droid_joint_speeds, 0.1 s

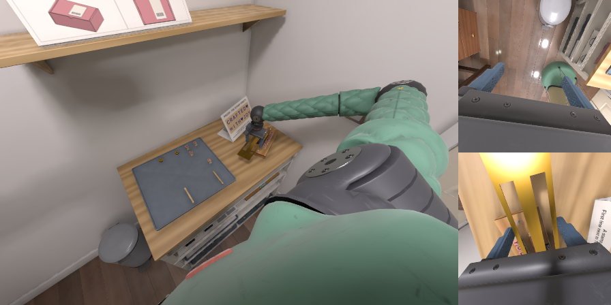R joints 28 83 -56 110 74 -66 -80, 553 -590 82, 0 0 -100, 95 31 0, 82. L joints -9 83 2 128 80 -89 37, 522 505 284, 0 0 -100, 0 -100 0, 110. Torso joints 828. Base. Head -38 49. Camera 119 -49 783, 51 -40 -76, -62 -78 0

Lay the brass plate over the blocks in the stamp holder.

[-0.06, 0.15, 0.02, -0.31, 0.18, 0.21, -0.67, 0.36, 0.00, 0.00, 0.00, 0.00, 0.00, 0.00, 0.00, 0.00, 0.001, 0.000, 0.000, 0.00, 0.00, 0.00]
